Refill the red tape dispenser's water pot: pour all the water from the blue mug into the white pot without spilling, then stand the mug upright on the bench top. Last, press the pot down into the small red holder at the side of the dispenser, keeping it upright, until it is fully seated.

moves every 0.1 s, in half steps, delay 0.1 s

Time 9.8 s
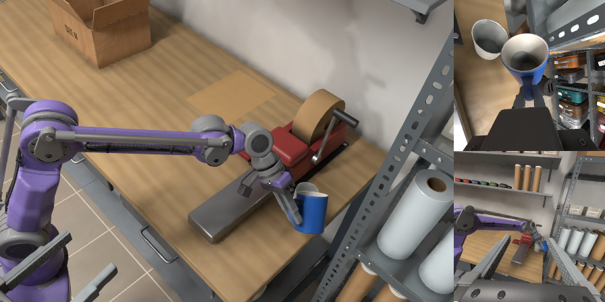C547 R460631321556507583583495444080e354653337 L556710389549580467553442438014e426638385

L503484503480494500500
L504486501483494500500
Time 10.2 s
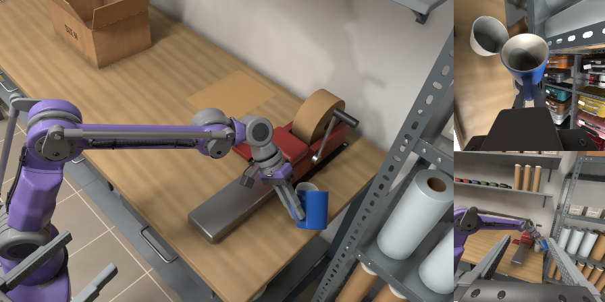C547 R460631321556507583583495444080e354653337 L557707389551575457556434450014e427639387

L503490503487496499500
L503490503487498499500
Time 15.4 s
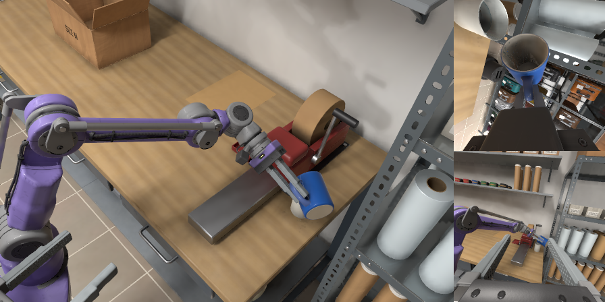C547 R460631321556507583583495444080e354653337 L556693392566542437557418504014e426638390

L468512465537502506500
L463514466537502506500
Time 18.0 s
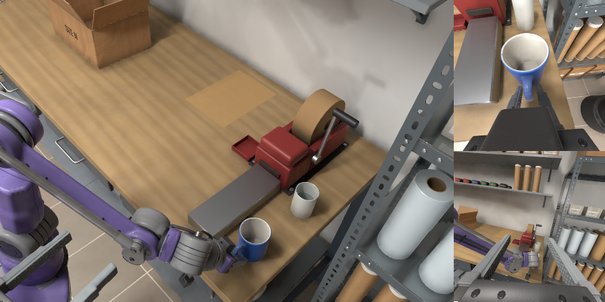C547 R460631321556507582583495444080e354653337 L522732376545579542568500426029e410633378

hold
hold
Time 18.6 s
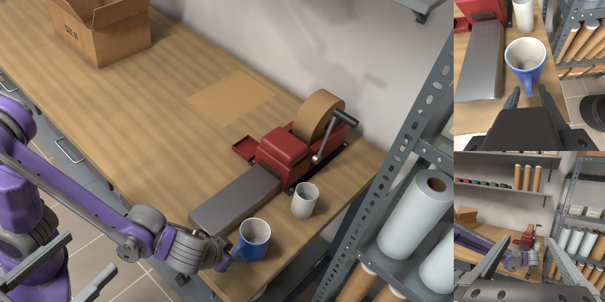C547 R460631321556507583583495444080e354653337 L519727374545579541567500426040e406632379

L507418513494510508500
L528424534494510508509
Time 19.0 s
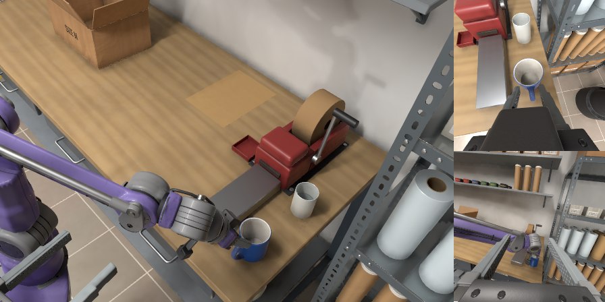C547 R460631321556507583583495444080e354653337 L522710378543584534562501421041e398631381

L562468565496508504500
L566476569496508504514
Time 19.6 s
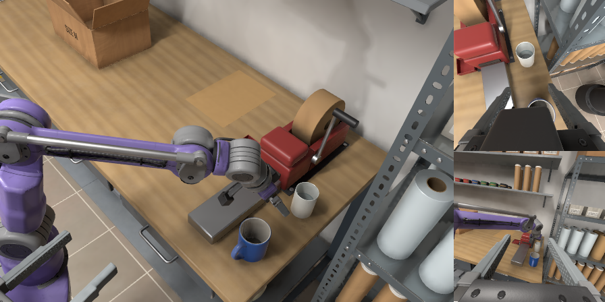C547 R460631321556507582583495444080e354653337 L544702400539588527555501416080e414634380

L568514560496506504500
L562518548496506504500
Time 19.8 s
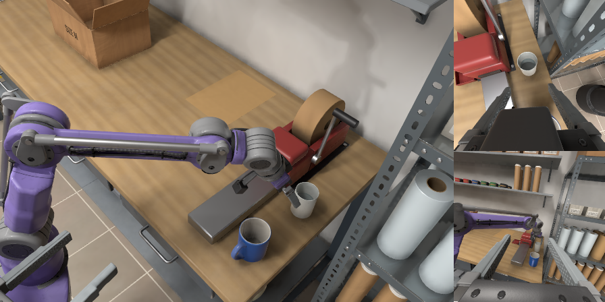C547 R460631321556507582583495444080e354653337 L551703406539589524553500415080e422636381

L549522533497506503500
L532520518497504503500
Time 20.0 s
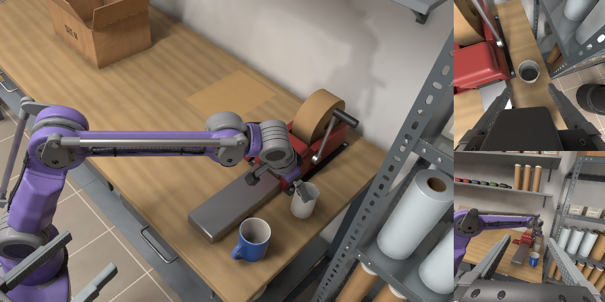C547 R460631321556507582583495444080e354653337 L558706411537590522551500414080e430640383

L516512507499502501500
L504504501
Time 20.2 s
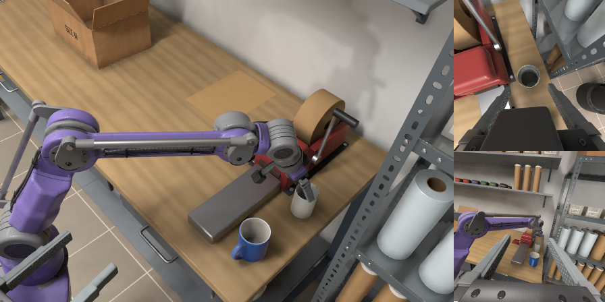C547 R460631321556507582583495444080e354653337 L561708413537591521550500413080e434642385

hold
hold
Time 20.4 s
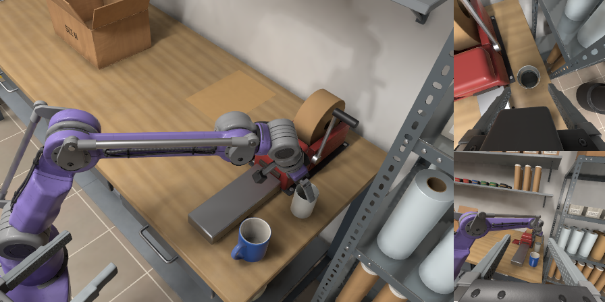C547 R460631321556507582583495444080e354653337 L561708413537591521550500413080e435643385

L508516503
L517538509
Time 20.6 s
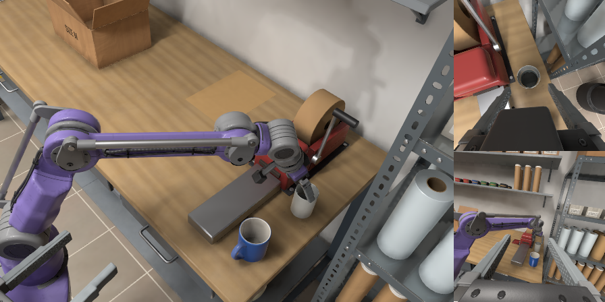C547 R460630321556507583583495444080e354653337 L561708413537591521550500413080e435643385

L524558516
L528568517
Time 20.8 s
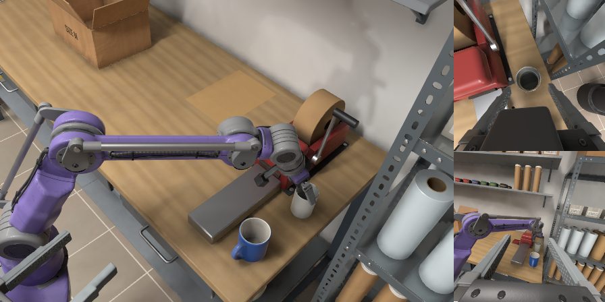C547 R460631321556507582583495444080e354653337 L563713414537591521550500413080e437644385

L527566516
L524558513
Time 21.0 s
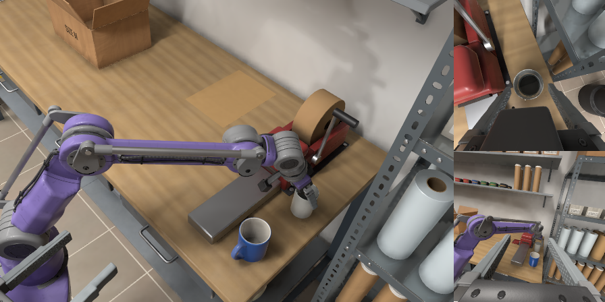C547 R460631321556507582583495444080e354653337 L566721416537591521550499413080e441647386

L517542509
L510528507
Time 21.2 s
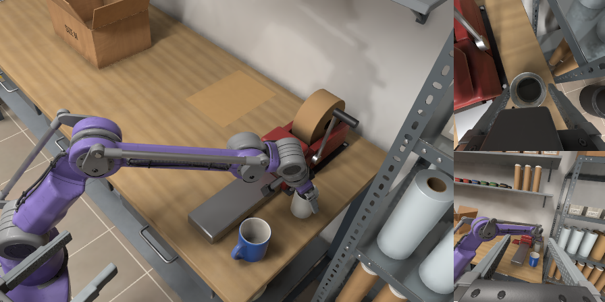C547 R460631321556507582583495444080e354653337 L569727417537591521550499413080e444649387

L504514504
hold
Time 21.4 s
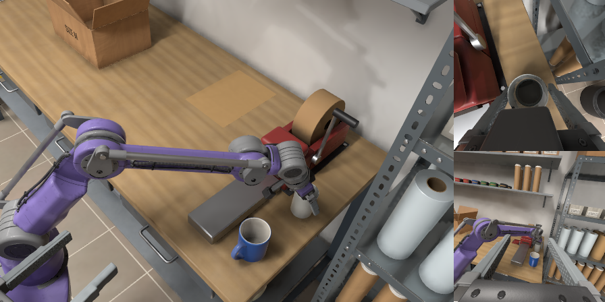C547 R460631321556507582583495444080e354653337 L570729418537591521550500413080e446651387

hold
L500498500501500501494
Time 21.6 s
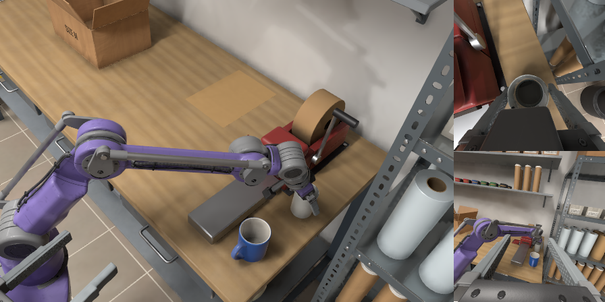C547 R460631321556507583583495444080e354653337 L570730418537591521550499413080e446651388

hold
hold
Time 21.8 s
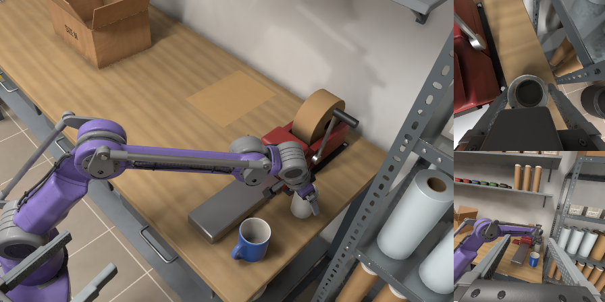C547 R460631321556507583583495444080e354653337 L570729418536591521550500413074e447651388

L500500500500500500494
hold
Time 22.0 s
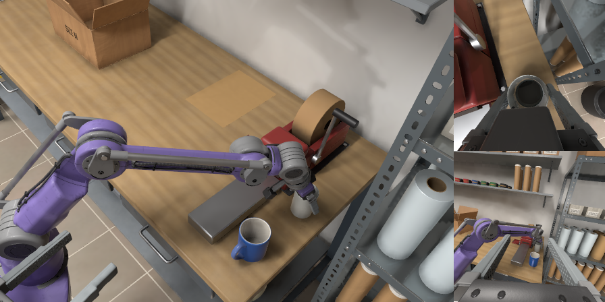C547 R460631321556507583583495444080e354653337 L570729418536591521550500413068e447651387

L500500500499500499494
hold
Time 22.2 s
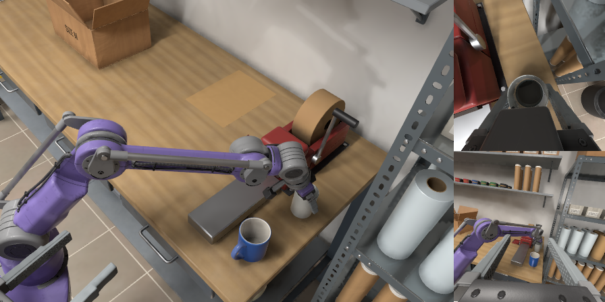C547 R460631321556507583583495444080e354653337 L570729418537591521550500413062e447651387

L500500500500500500494
hold
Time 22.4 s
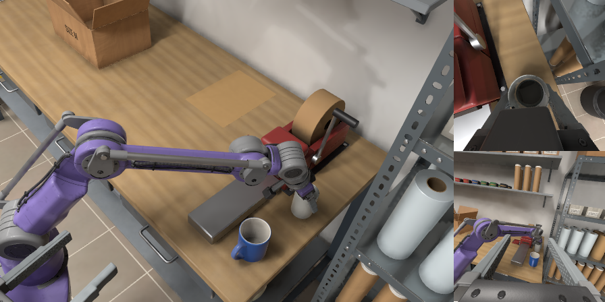C547 R460631321556507583583495444080e354653337 L570729418537591521550500413062e446651388

hold
hold
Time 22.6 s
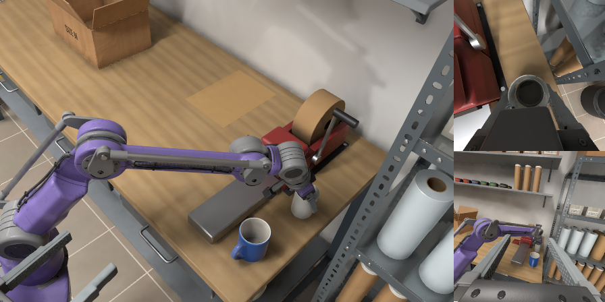C547 R460631321556507583583495444080e354653337 L570729418537591521550500413062e446651388

hold
L497488497
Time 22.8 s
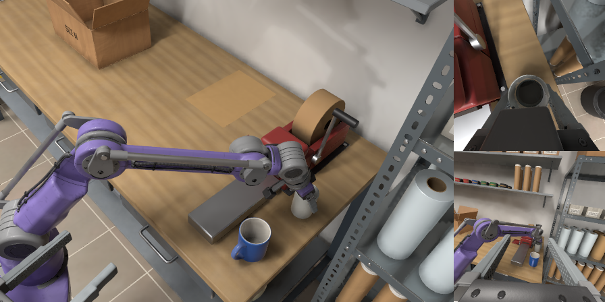C547 R460631321556507583583495444080e354653337 L570729418537591521550500413062e446651388

L493474496
L484462493
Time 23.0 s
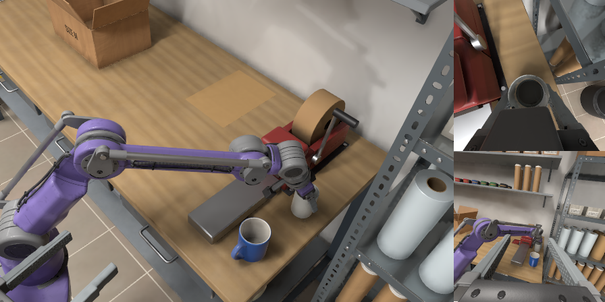C547 R461631321556507583583495444080e354653337 L569728418537591521550500413062e446651387

L475454489
L456448487
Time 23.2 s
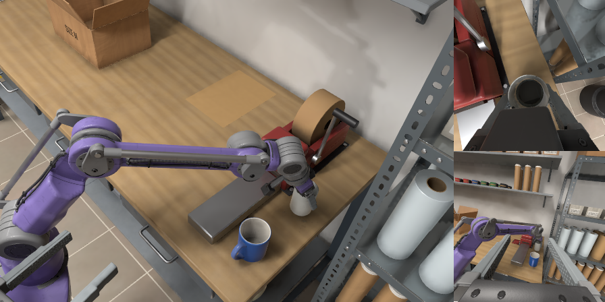C547 R461631321556507583583495444080e354653337 L567723417537591521550500413062e444649387

L441448489500498500500
L424452497
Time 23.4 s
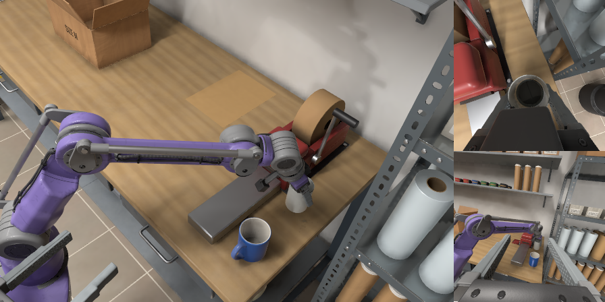C547 R461631321556507583583495444080e354653337 L562718415537591521550500413062e439645386

L414460507500498500500
L409470520
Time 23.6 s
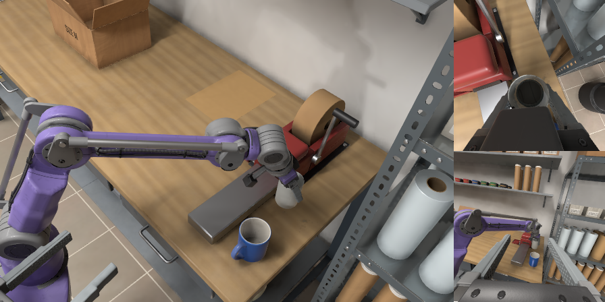C547 R460631321556507583583495444080e354653337 L556714415537591521551500414062e431641385

L411478532500498500500
L415484545
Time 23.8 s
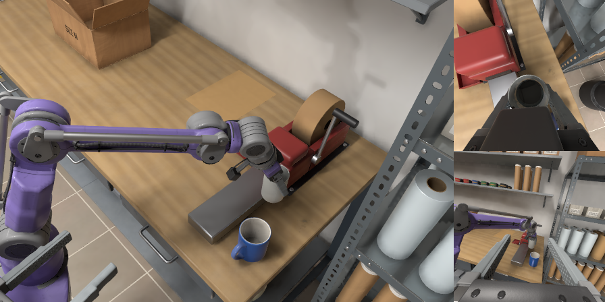C547 R460631321556507583583495444080e354653337 L544710418537590521551500414062e422636384

L421490556500498503500
L429496568500496503500
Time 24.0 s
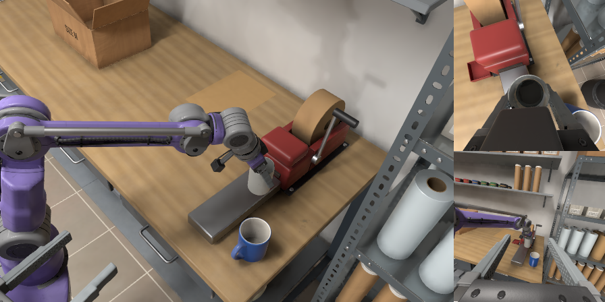C547 R460631321556507583583495444080e354653337 L535708423537590522552499414062e414634383

L439500575
L450504583
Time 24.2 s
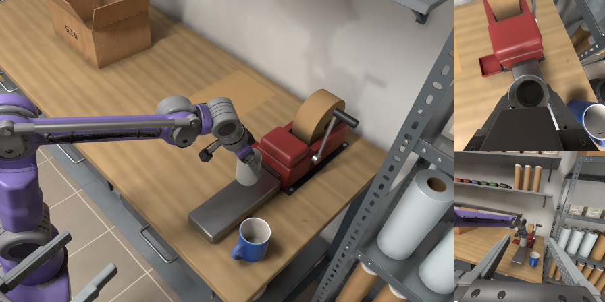C547 R460631321556507583583495444080e354653337 L527708431536591522553500415062e410633382

L462508589500498500500
L479512595
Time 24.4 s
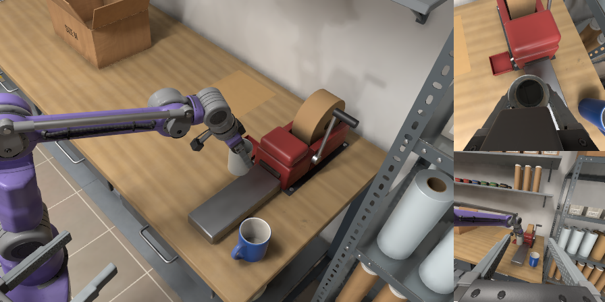C547 R460631321556507583583495444080e354653337 L522709440536591522553499415062e408632382

L494516596503498500500
L510522595503496500500
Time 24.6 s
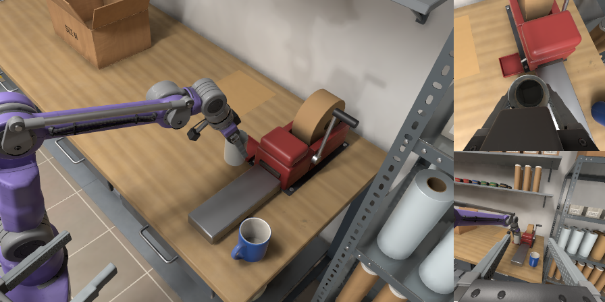C547 R460630321556507583583495444080e355653337 L520710451536591522553499415062e410633383

L524526589
L534526576500498500500
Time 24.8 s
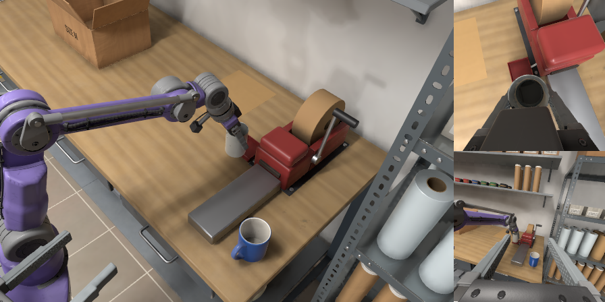C547 R460631321556507583583495444080e355653337 L522713461536591523555500416062e415634387

L538526561
L538526544
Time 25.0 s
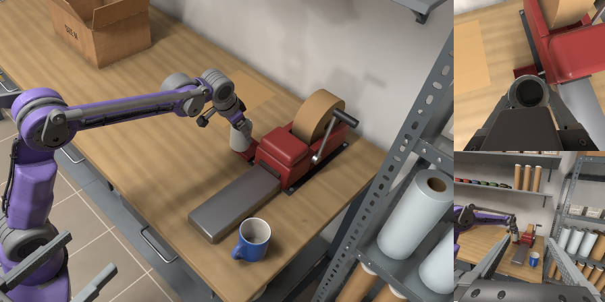C547 R460631321556507582583495444080e354653337 L526716469535591523555500416062e421637393

L535522530500498500500
L528516517
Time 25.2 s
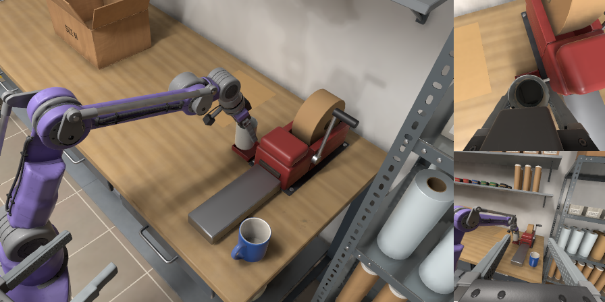C547 R460631321556507582583495444080e354653337 L530719473535591523555500417062e426640397

L518512507
L510506501
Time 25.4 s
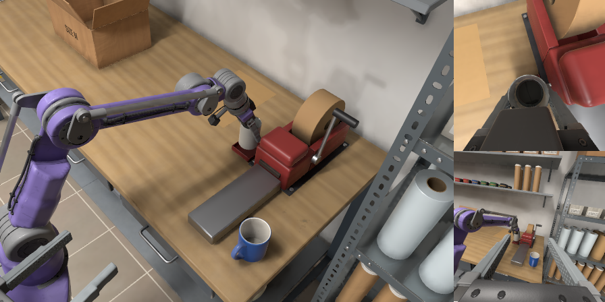C547 R461631321556507582583495444080e354653337 L533721475535591523556500417062e429642399

L503502500
hold
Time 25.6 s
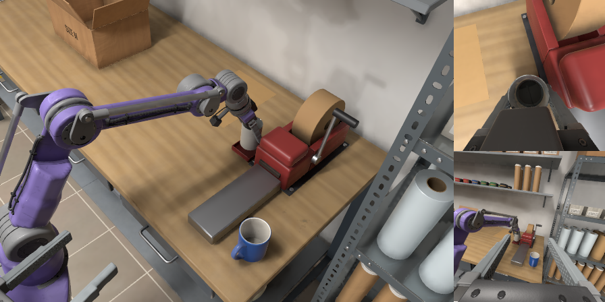C547 R460631321556507582583495444080e354653337 L534721475535591523556500417062e430642400

hold
hold
